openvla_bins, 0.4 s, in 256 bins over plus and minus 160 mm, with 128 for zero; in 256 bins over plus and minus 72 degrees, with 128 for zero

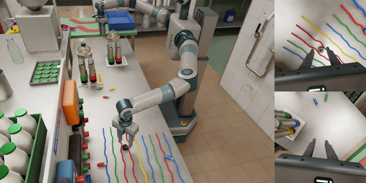R -326 -534 1744, -3 77 64, -69 -48 54, 41. L -64 274 992, -3 77 64, 87 34 -37, 54. Base. Camera 888, 4 -77 -64

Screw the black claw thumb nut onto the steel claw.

128 128 128 128 128 128 82 129 129 127 128 128 128 108 128 128 128
